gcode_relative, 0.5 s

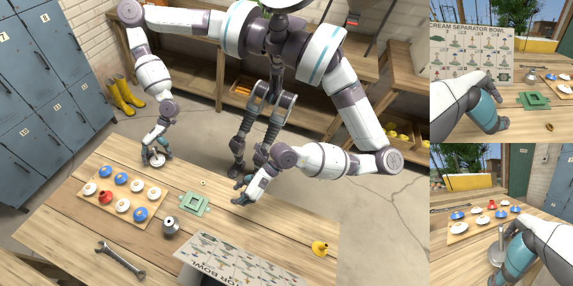R 663 -252 25, 31 43 -85, 82 -58 1, 68, tips 21 -3 153, 21 118 155, 9 54 93. L 620 166 82, 22 -53 -82, -93 -37 0, 23, tips 21 -28 153, 22 -88 155, 9 -55 93. Base. Camera 975 289 899, -51 -34 -79, -57 82 2

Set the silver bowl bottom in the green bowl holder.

T1 G91 G1 X0.2 Y-0.5 Z-0.8 A0.0 B0.0 C0.0 S47.3
T1 M100 (thumb) 0.1 15.2 0.0
T1 M100 (index) 0.0 -15.2 0.1
